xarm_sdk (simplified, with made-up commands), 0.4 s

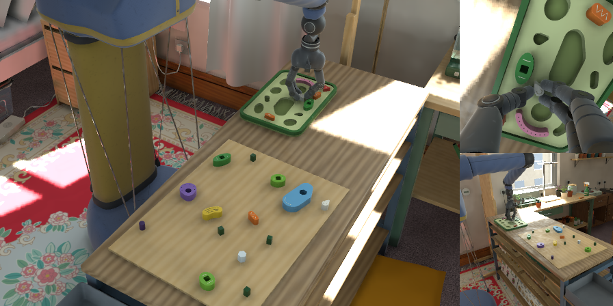R 594 216 36, -2 -3 -100, -89 -45 3, 9, tips 0 -15 175, 15 17 178, -15 15 178. Base. Camera 1455 -1329 1185, -47 62 -63, 79 61 1
arm.set_servo_cartesian([594.5, 216.3, 36.5, 178.2, -1.0, -63.3])
arm.set_gripper_position(48)
arm.move_thumb(0.0, -15.0, 175.0)
arm.move_index(15.2, 16.8, 178.1)
arm.move_middle(-15.2, 15.4, 177.5)
base.move(0.0, 0.0, 0.0)

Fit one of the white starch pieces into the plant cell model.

arm.set_servo_cartesian([594.2, 215.8, 35.3, 178.1, -1.0, -63.3])
arm.set_gripper_position(432)
arm.move_thumb(0.0, -57.8, 174.3)
arm.move_index(15.2, 44.3, 177.3)
arm.move_middle(-15.2, 43.4, 177.7)
